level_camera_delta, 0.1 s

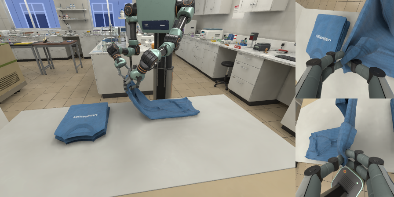R -157 373 1018, 46 75 -47, -89 39 -24, 0, tips 0 -8 143, 12 9 145, -12 7 145. L -124 371 802, -56 81 17, 78 45 43, 0, tips 0 8 143, 12 -8 145, -12 -10 145. Base. Camera 1412, -1 48 88, 100 1 0

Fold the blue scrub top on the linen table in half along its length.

R506498501500500500500t500517490i500486494m500487495 L506498501500500501499t500483491i500513493m500514493 B481530500
